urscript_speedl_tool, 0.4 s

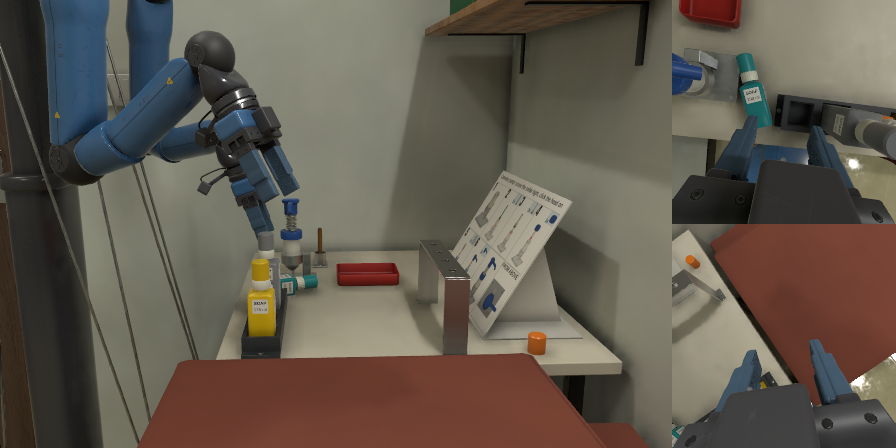R -87 147 904, 46 87 -20, -39 -1 -92, 56. L -156 301 1292, 33 94 0, -2 0 -100, 57. Base. Camera 466, 0 22 98, 100 1 0

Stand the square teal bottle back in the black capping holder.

speedl(in_tool([0.000, 0.000, 0.000, 0.00, 0.00, 0.00]), a=5) # right
rq_move(104) # right
speedl(in_tool([-0.045, -0.077, 0.110, 0.24, 0.07, -0.65]), a=5) # left
rq_move(101) # left
set_base([0.000, 0.000, 0.000])
